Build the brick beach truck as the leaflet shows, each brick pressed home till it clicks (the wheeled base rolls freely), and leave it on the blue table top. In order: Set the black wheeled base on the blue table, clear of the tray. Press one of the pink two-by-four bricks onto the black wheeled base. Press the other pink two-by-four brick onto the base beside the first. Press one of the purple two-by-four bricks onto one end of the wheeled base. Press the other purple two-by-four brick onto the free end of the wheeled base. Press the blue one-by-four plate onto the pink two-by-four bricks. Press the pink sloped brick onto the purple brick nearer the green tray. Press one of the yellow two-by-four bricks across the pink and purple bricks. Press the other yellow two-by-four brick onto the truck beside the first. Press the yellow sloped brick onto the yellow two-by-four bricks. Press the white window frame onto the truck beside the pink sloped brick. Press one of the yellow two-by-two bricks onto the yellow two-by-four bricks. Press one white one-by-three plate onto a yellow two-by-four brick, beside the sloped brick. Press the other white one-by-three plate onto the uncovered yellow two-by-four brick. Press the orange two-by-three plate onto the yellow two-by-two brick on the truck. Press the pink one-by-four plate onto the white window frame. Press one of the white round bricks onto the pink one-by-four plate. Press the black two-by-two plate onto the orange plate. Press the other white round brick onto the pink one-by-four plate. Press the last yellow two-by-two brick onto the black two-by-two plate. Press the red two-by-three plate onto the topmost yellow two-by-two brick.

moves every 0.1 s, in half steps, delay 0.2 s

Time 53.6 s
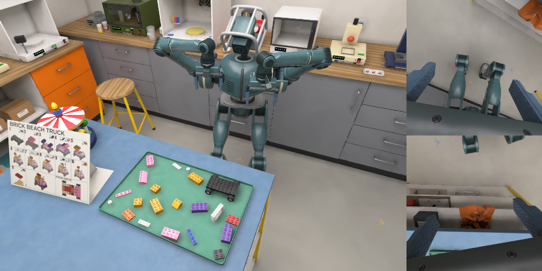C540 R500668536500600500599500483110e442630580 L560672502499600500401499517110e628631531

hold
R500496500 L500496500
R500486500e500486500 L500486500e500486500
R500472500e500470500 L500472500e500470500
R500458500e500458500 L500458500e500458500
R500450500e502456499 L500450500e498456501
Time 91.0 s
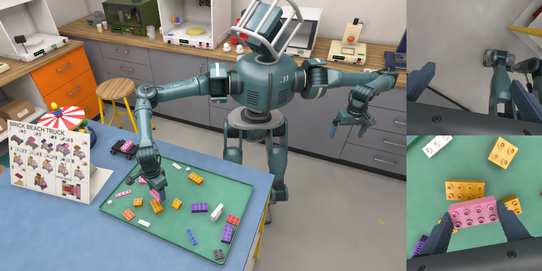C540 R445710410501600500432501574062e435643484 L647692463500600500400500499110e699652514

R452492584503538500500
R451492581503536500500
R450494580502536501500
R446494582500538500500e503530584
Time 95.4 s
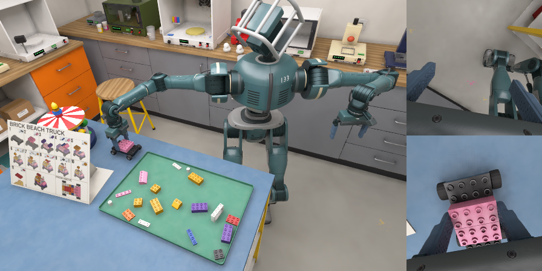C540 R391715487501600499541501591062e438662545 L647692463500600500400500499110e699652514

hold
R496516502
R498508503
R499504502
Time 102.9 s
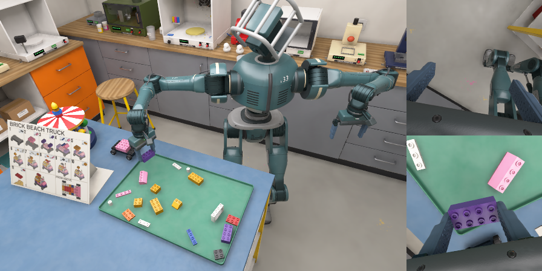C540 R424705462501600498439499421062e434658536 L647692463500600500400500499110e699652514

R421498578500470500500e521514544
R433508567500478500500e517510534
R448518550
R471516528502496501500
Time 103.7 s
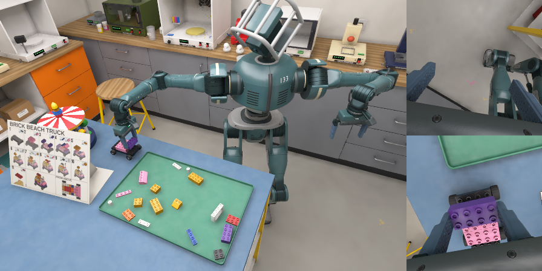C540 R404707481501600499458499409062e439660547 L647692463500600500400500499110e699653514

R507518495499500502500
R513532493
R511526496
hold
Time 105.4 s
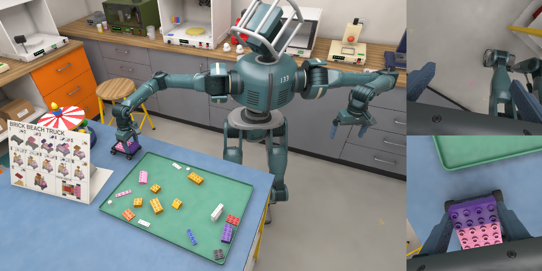C540 R404714481501600499459500409062e439661547 L647692463500600500400500499110e699652514

R497524500
R497526500
R497526500
hold
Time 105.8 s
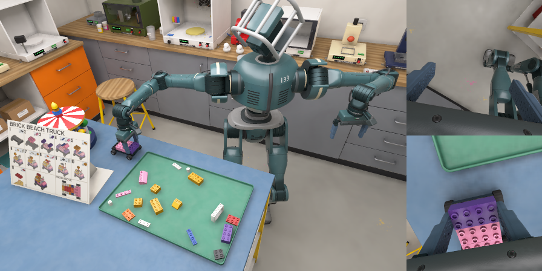C540 R405715481501600499459499409062e439661547 L647692463500600500400500499110e699652514

hold
hold
hold
R497516500
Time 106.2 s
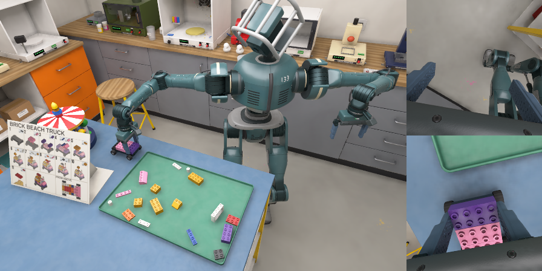C540 R405715481501600499459499409062e439661547 L647692463500600500400500499110e699652514

R497508500
R497504500
R500502500500500500510
hold
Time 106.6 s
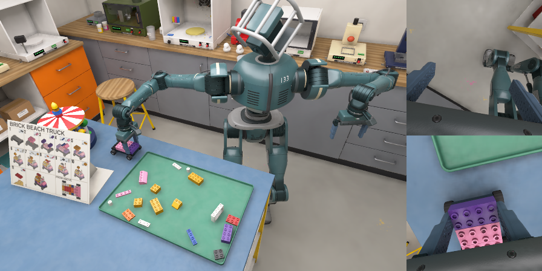C540 R404715481501600499459499409062e439660547 L647692463500600500400500499110e699653514

R500500500
hold
R500496500
R501478498e498502496
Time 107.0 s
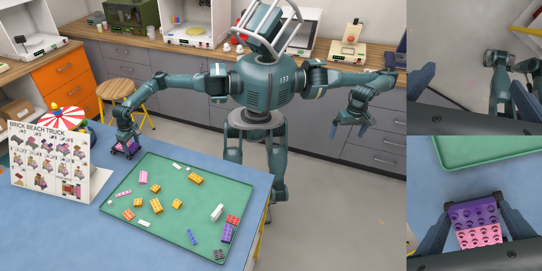C540 R404715481501600499459499409072e439660548 L647692463500600500400500499110e699653514

R505460494500500500505e498500496
R524456476e493496487
R545464452e487494477
R563480435e481492462
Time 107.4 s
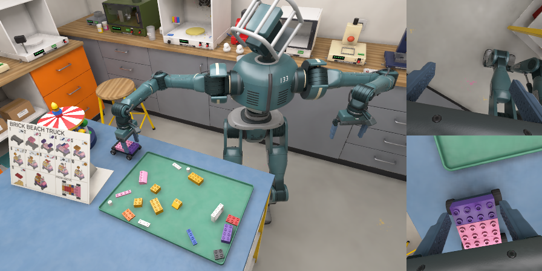C540 R405711481500600499459499409072e439661547 L647692463500600500400500499110e699653514

R572494427500498500500e481490460
R578502424500496500500e478488450
R579504419498496499500e477484441
R579504419498496499500e478480434
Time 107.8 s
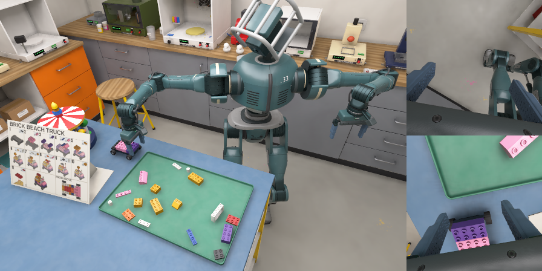C540 R417706469500600500460500409077e435659541 L647692463500600500400500499110e699652514

R577504421500496500500e480478428
R578504424500496500500
R576502422498496499500
R576502422498496499500
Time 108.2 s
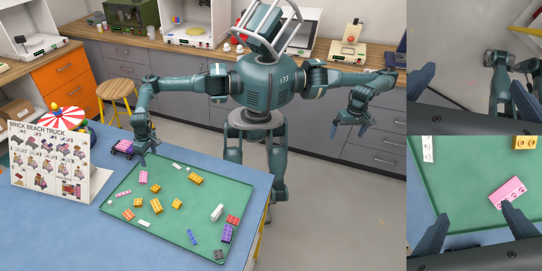C540 R433707452500600500462500407077e431655527 L647692463500600500400500499110e699652514

R577502421498496499500
R576502422500496500500
R578502424500496500500
R576502422500496500500
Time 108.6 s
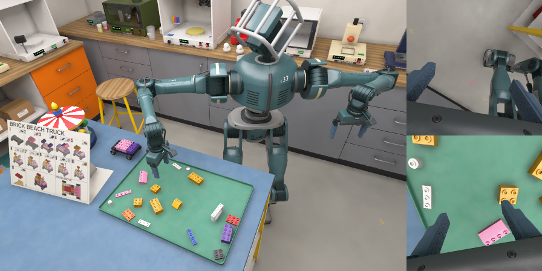C540 R449707436500600499465499406077e429648508 L647692463500600500400500499110e699652514

R576502422498496499500e531476399
R576504422498496499500e537474404
R577502421
R576502422500496500500
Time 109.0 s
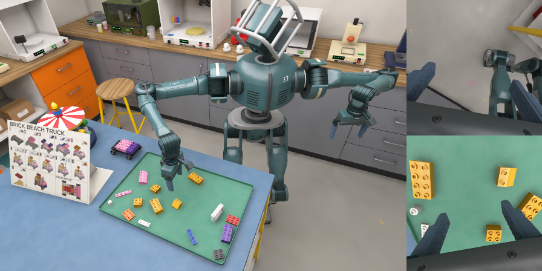C540 R465707419500600500468500405077e434643486 L647692463500600500400500499110e699652514

R578502424
R579502422497496500500
R577502421497496500500
R577502421500496500500
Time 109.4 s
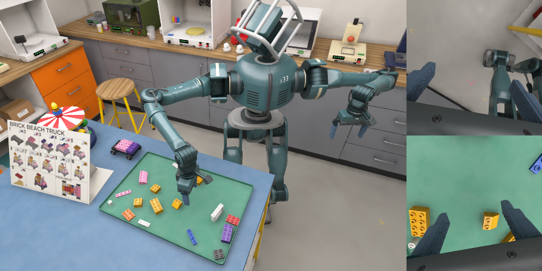C540 R482708403500600500470500405077e445640466 L647692463500600500400500499110e699653514

R576504422500496500500
R575504424
R575504424497496500500
R566516432
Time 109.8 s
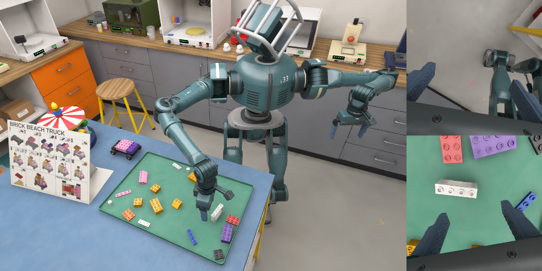C540 R498708386500600500473500404077e461641450 L647692463500600500400500499110e699652514

R554524444
R529518469
hold
R498500499
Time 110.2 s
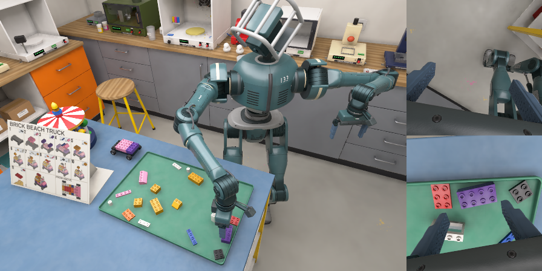C540 R512711372500600500474500403077e481645439 L647692463500600500400500499110e699652514

hold
R498502499
R497514500
R497526500501502498500
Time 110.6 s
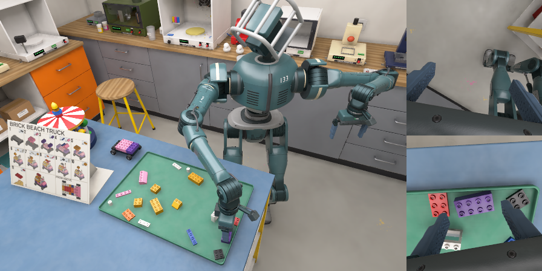C540 R514712371500600499474500403077e483646438 L647692463500600500400500499110e699652514

R496534502
R497532500
R499522502
R500514500
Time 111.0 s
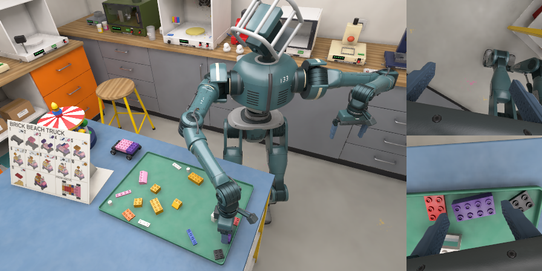C540 R513717371501600500473500404077e483648438 L647692463500600500400500499110e699653514

R500506500
hold
hold
R500500500500500500474
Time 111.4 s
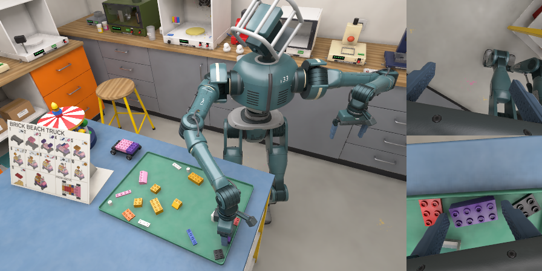C540 R513720371501600500473500404077e483650438 L647692463500600500400500499110e699653514

hold
R500500500
hold
hold
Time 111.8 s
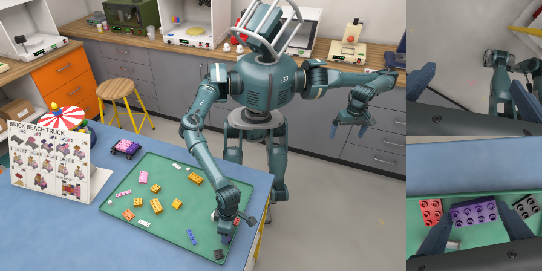C540 R513720371501600500473500404063e483650438 L647692463500600500400500499110e699653514

hold
R500482500
R497462500
R488438509e478458508
R474430523
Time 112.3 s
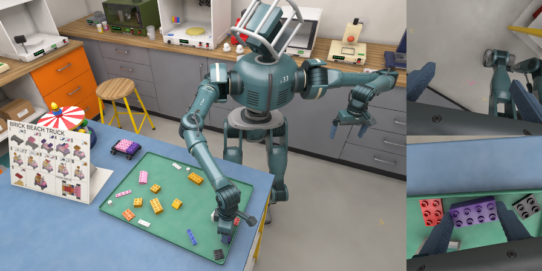C540 R513719371501600500473500404062e483650438 L647692463500600500400500499110e699653514

R450442545
R431464565501502498500
R418484575501504498500
R418494575
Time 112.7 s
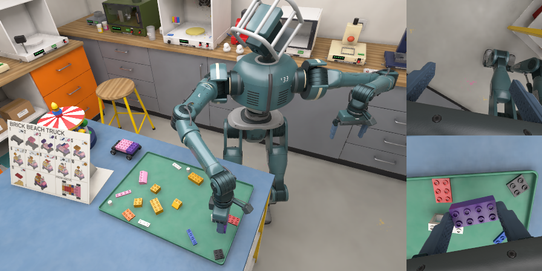C540 R508706376500600499474500404062e474641442 L647692463500600500400500499110e699653514

R417500577502504501500
R417500577502504501500
R418500575
R418498575500504500500
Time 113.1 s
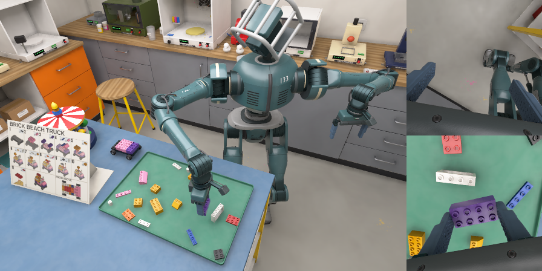C540 R488704394501600499471500404062e449639461 L647692463500600500400500499110e699653514

R417500577
R418498575502504501500
R417500577
R415498576501504498500
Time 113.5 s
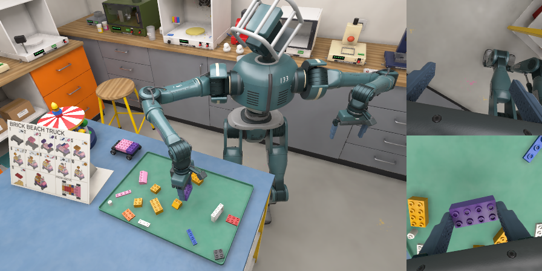C540 R473704408501600499469499405062e439640475 L647692463500600500400500499110e699653514

R415498576501504498500
R417498577502504501500
R418498575
R417498577500502500500
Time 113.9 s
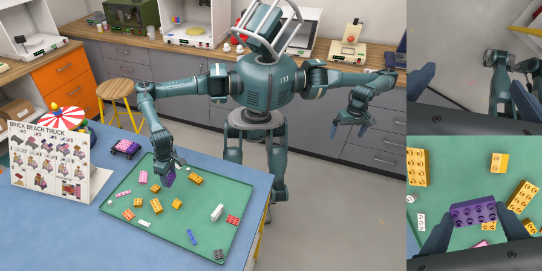C540 R455704424501600499466500406062e431645495 L647692463500600500400500499110e699653514

R417498577500504500500
R417498577
R415498576502504501500e510534574
R415500576502504501500e513530568
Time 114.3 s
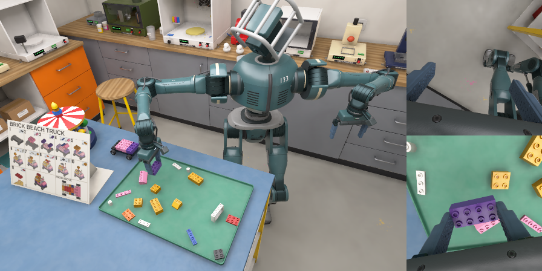C540 R436703442501600499464499407062e430652519 L647692463500600500400500499110e699653514

R419500574500504500500e516528561
R415498579502504501500
R418498575
R415500579502504501500
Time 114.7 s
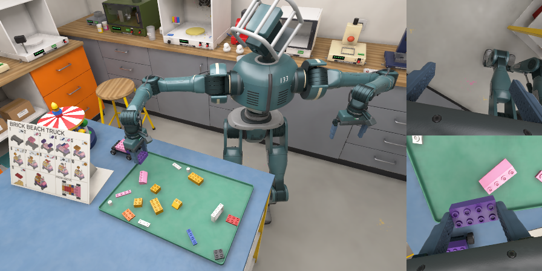C540 R420703457501600499462499408062e432657530 L647692463500600500400500499110e699653514

R418498575
R417498577500504500500e510506526
R417500577e510508520
R420502572502502501500e506504512
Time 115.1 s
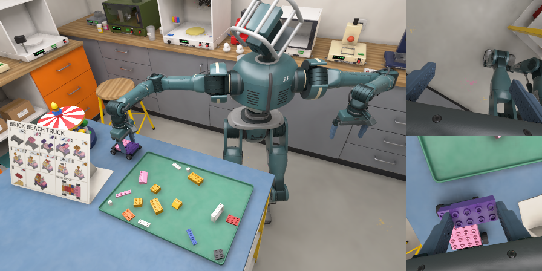C540 R403703473501600499460499408062e435659539 L647692463500600500400500499110e699652514

R431512563e504498508
R447522548e503500505
R471518528
hold
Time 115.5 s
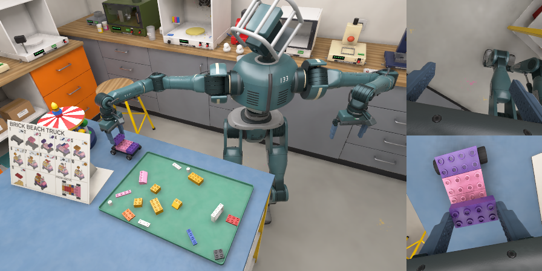C540 R386704488501600499458499409062e436660542 L647692463500600500400500499110e699653514

hold
hold
R492516501
R485532503498498499500
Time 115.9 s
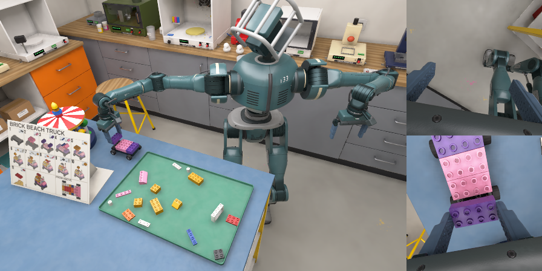C540 R383706491501600499458499409062e436660542 L647692463500600500400500499110e699653514

R489526501
hold
hold
hold
